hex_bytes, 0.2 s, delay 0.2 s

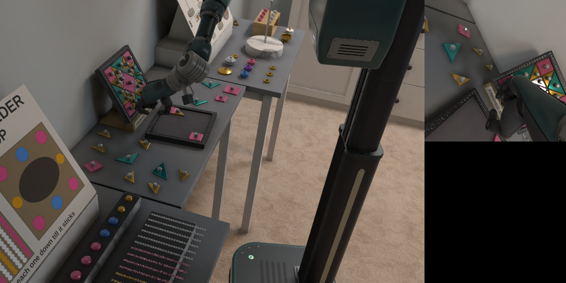R -123 783 1176, -8 96 27, -99 -4 -12, 13, tips 18 27 107, 17 67 108, 7 43 74, -10 41 65, -21 38 58. Base. Camera 1640, 5 60 80, 100 -8 0

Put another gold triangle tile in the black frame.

874A7980A80E720814DB68008008008008008008008008008008008007FB80C80E800800800
